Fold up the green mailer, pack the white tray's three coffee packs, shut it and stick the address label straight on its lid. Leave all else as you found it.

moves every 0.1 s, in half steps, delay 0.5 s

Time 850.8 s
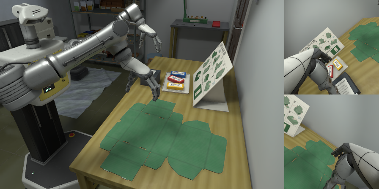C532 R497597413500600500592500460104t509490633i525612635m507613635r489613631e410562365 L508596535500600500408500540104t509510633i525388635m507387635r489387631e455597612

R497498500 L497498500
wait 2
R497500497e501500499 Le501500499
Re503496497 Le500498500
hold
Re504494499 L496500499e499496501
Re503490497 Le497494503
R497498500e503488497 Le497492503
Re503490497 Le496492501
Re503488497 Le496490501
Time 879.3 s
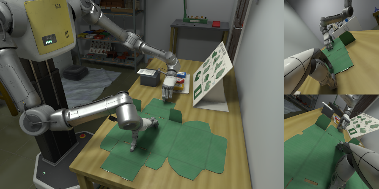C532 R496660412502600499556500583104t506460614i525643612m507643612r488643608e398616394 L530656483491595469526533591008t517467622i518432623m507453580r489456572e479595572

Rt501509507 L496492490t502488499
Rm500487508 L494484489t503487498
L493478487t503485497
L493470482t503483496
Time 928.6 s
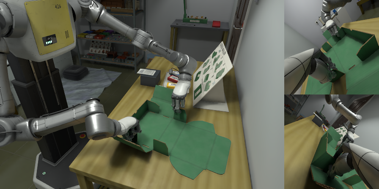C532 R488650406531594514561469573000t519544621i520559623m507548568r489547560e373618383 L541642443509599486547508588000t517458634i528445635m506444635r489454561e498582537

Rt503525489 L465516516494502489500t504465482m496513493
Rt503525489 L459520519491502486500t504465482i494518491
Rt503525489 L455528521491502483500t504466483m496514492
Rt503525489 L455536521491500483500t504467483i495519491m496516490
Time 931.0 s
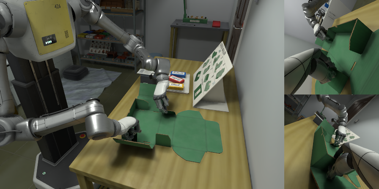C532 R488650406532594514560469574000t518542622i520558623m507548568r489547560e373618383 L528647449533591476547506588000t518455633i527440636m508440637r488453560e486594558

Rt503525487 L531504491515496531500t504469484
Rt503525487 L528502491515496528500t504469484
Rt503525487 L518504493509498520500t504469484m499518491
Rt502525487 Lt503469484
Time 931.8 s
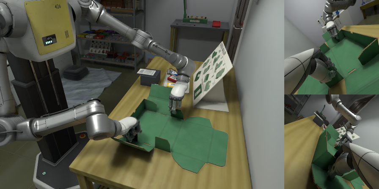C532 R488651406531594514560469574000t519543622i519559623m507548568r489547560e373618383 L538645445496600492542509590000t518454632i526442636m507442635r488453560e498582536

R494516500t502525488 L496506501496496487500t503469483
R494518500t502525488 L492506506493494473500t503469483
Rt502525488 L486504509490494468500t503469484
Rt503525487 L482504510485498469500t503469483
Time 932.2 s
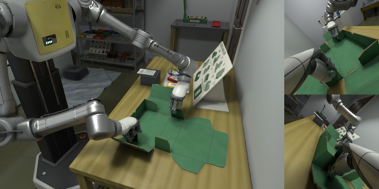C532 R488651406531594514560469574000t519543622i519559623m507548568r489547560e373618383 L538645446496600492542509590000t518454632i526442636m506441635r488453560e498582537

Rt503525487 L480504512484500468500t503469484
Rt503525487 L480506512484500468500t503469484
R496518499t503525487 L478508512484500468500t502469484
Rt503525487 L478510512484500468500t502469483
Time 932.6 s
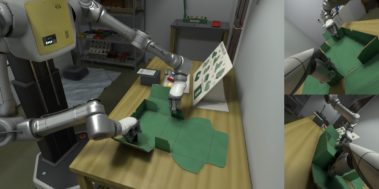C532 R488651406531594514560469574000t519543622i519559623m507548568r489547560e373618383 L537645446513598487540507591000t518454632i526442636m506441636r488453560e495586546

Rt503525487 L478514512487500471500t502469483
Rt503525487 L478520512490498476500t502469483m500519489
Rt503525487 L485518510493498487500t502469483
Rt503525487 L492516506499500496500t503470484m500520488
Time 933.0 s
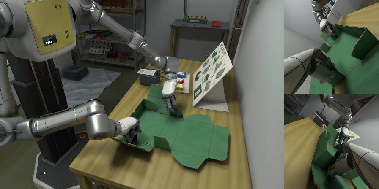C532 R488651406531594514560469574000t519543622i519559623m507548568r489547560e373618383 L534644448536590475542508590000t518454632i526442636m506441637r488453560e487592558

Rt503525487 Lt503470484
Rt503525488 Lt503470484
Rt503525488 L499516504t503470484
Rt503525487 L497516506513490496500t504470484
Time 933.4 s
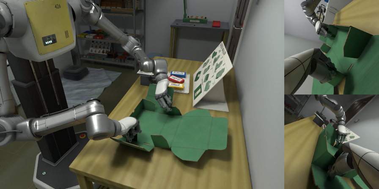C532 R488651406531594514560469574000t519543622i519559623m507548568r489547560e373618383 L531644449551580468543508590000t518454632i526442636m505441637r488453560e479599564

Rt503525487 L496514507530474490500t504470484
Rt503525487 L495518511527472490500t503470484
Rt503525488 L490522516514484491500t504470484
Rt503525488 L486526517503496494500t504469484
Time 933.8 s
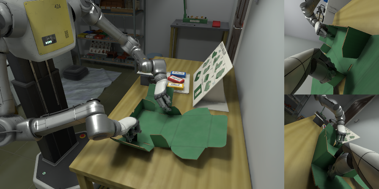C532 R488651406531594514560469574000t519543622i519559623m507548568r489547560e373618383 L531644449551580468544508590000t518454632i526442636m506441637r488453560e479599564

Rt503525488 L485530519497502497500t504469484
Rt503525487 L482534522494504500500t504469484
Rt503525487 L481538520494506503500t504469484
Rt503525487 L486538517497504506500t504469484
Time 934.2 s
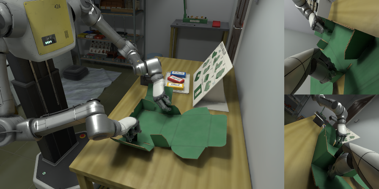C532 R488651406532594514560469574000t519543622i519559623m507548568r489547560e373618383 L530644451560579488530492595000t518454632i525443636m506441636r488453560e473606559

Rt503525488 Lt504468484
Rt503525488 Lt504468483
Rt503525487 Lt504468483m499517491
Rt503525487 Lt504468483
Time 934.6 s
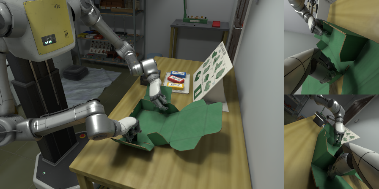C532 R488651406532594514560469574000t519543622i519559623m507548568r489547560e374618383 L526645453561577481533497594000t518455633i525443636m506443635r488453560e470607564

Rt503525487 L496534510501494504500t504468483
Rt503525488 L486540514500486503500t504468483
Rt503525488 L483542514501488501500t504468483
Rt503525488 L485542513503494503500t504468483
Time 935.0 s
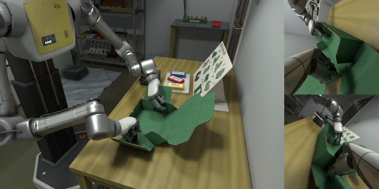C532 R488651406532594514560469574000t519543622i519559623m507548568r489547560e374618383 L525646454561577480534498594000t518455633i525443636m506443634r488453560e469607565

Rt503525487 L490538510502498507500t504467483
Rt503525487 L492534509503500511500t504467483
Rt503525487 L494526509t504467483m498516493
Rt503525488 L497518506502500507500t504466482i496518491m498515493
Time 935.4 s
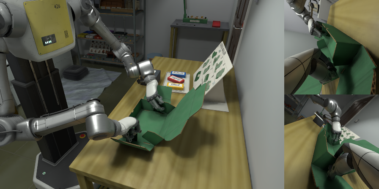C532 R488651406532594514560469574000t519543622i519559623m507548568r489547560e374618383 L522649455562576482529499596000t518456633i525443636m508443633r488453560e462612565

Rt503525488 L499516504t504466482
Rt503525488 Lt504466482
Rt503525487 Lt504465482
R499520499507496513500t503525487 L500518503t504465482
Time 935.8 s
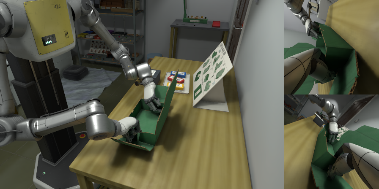C532 R488651406531594514560469574000t519543622i519559623m507548568r489547560e373618383 L520653457560578482529499596000t517457633i525444635m507444633r488453560e461612566

R501522499513490527500t503525487 L500524503t504465482
R501522499519492541500t503525487 Lt504465482i497517492
R501522499522498552500t503525487 L501524504t504465482i497517492m500515493
R503526500518500542500t503526486 Lt504465482
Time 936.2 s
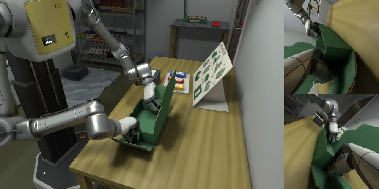C532 R488651406531594514560469574000t519543622i519559623m507548568r489547560e373618383 L519653457560578482529500596000t517457633i524444635m505444633r488453560e461612567

R501532501510500524500t503527486 Lt505464481
Rt503527485 Lt505463482
Rt503527485 Lt505463482
R497534503506502514500t503527485 Lt504467485i496513494m498512494
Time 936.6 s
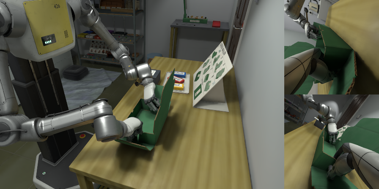C532 R488650406507596526563476574000t518542623i520557623m507548568r489546559e385612378 L519653457560578482529500596000t517459634i525446635m506446633r488453560e461612566

R497536503503502514500t503527485 L500522503t502484494i498506497m499505497
R500536506500502511500t503527486 L501518501t500501500i501500500m499500500
R500534506499502510500t503526486 L501514501i503500500m499500500
R499534507497500509500t503526486 L501512501i501499500m500499500
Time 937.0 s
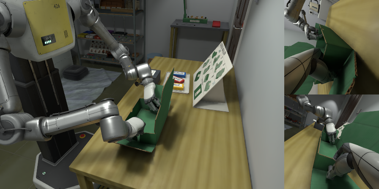C532 R488649406503596527563477574000t518542623i520557622m507548568r489546558e388611377 L519653457560578482529501596000t517460634i525447634m507447633r488453560e461612566

R499534507497500509500t503526486 L501510504t500499499i501498500
R499534507496500507500t503526486 L500506503t500500499i501496500m500498500
R499534507t503526487 L493486504t499504500i502491501m500493501r500501502
Rt503526487 L482456507t499507500i503484502m500489502r501503506
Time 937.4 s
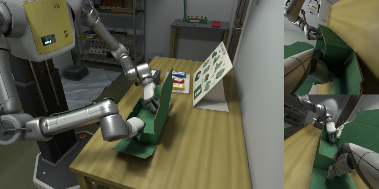C532 R488650406503597524564480574000t518542622i520557622m507548568r489546558e387611377 L519653457559579482529500596000t516462635i523447634m507446633r488453560e461612566

Rt503526487 L476436510t498510500i502480501m500486502r501503507
Rt503525487 L475430512500500503500t498510499m500487501r500502507e506488514
Rt503525487 L483428517502500518500t498511499i499491500m500488500r500501505
R493526504502500510500t503525486 L495428528502500535500t499508500i499494500m500489500
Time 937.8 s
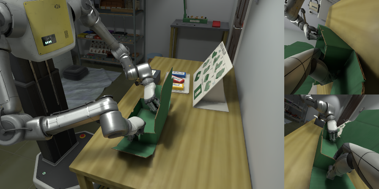C532 R489650407505598519564482575000t518543622i520557622m507548568r489546558e387611377 L519652457558579483529500596005t516464634i524443634m507443633r488453561e462611567

Rt503525486 L505436535504500548500t499504500r500500502
Rt503526486 L511446538504500557500
Rt503526486 L516452544504500559500t500499500e558426523
Rt503525486 L522456552501500559500
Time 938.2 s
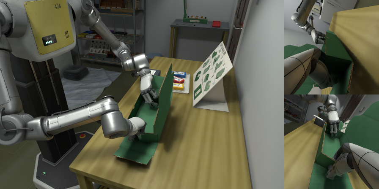C532 R489651407505598520564482575000t518543622i520557622m507548568r489546559e387611378 L513637460554583483529501596036t514476634i526423635m507426635r489457569e465607572

Rt503525486 L527466570494502547500
Rt503525486 L534482591486506531500
Rt503525486 L538496604482506519500
Rt503525486 L543502605480506512500
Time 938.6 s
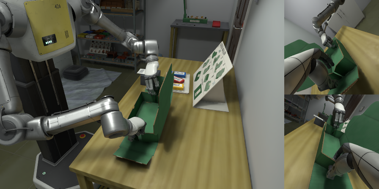C532 R489651407504598520564482574000t518543622i520557622m507548568r489546559e387611378 L514626469519597486527509596045t514480634i525419635m507419635r489457571e479591578

Rt503525487 L537518594479506510500
Rt503525487 L529538576478506509500
Rt503525486 L518556539483506506500
Rt503525486 L504566501487504504500
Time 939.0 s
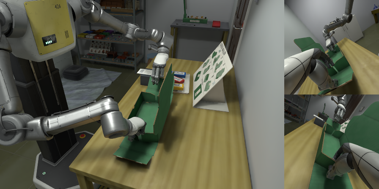C532 R489651407504598520564482575000t518543622i520557622m507548568r489546559e387611378 L519621487493597477526524593044t514479634i525419635m507418635r489457571e478582589

Rt503525486 L495568479490504504500
Rt503525487 L490568473492504503500
Rt503525487 L491548480496502501500
Rt503525486 L497520492
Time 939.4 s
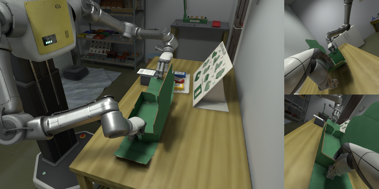C532 R489651407504598520564482574000t518543622i520557622m507548568r489546559e387611378 L525628503486592462529540587044t514479634i525419635m507418635r489457571e472585592

Rt503525486
Rt503525486
Rt503525486 L500500497500500500500
Rt503525486
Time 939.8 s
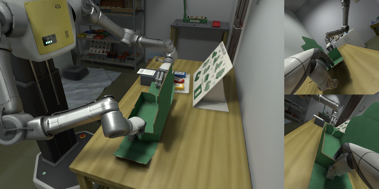C532 R489651407504598520564482575000t518543622i520557622m507548568r489546559e387611378 L523642498483588456530547583044t514479634i525419635m507418635r489457571e471593585

Rt503525486 L500500500501500499500
R493522502499500510500t503525486 L501502499510500493500
R493520502495500511500t503525486 L500510497518502490500
R493518502492500511500t503525486 L500520497527500490500
R493518502492500511500t503525486 L500526497534500488500
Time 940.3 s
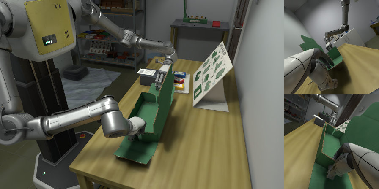C532 R489651407504598520564482575000t518543622i520557622m507548568r489546559e387611378 L523642498483588456530547583044t514479634i525419635m507418635r489457571e471594585

R493518499493500510500t503525486 L497530494535500487500
R493518499496500510500t503525486 L496532493535500487500
R493518499497500509500t503525486 L494532492535500487500
Rt503525486 L494528489529500487500
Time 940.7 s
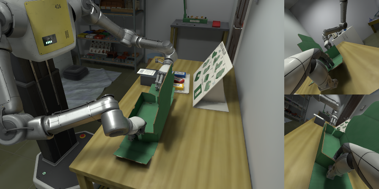C532 R489651407503599516565486575000t518543622i520557622m507548568r489547559e387611377 L524644498487593465533537587044t514479634i525419635m507418635r489457571e473592586

Rt503525486 L494522486518500493500m499501500
Rt503525486 L494516486508500497500
Rt503525486 L493516485m500499501
R494520500t503525486 L493516482i500495502m500497502
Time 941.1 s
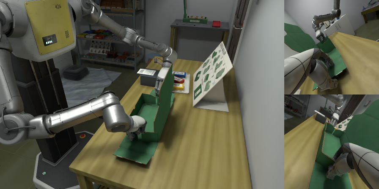C532 R489651407500599511565492575000t518543622i520557622m507548568r489547559e388611377 L524651499496600491535510593044t514479634i525419635m507418635r489457571e476589584

R494522500t503525486 L493514482i501491503m500494503
Rt503525486 L493514482i501487503m500491503
Rt503525486 L493514487i501484503m501490503
Rt503525486 Li501481503m501489503
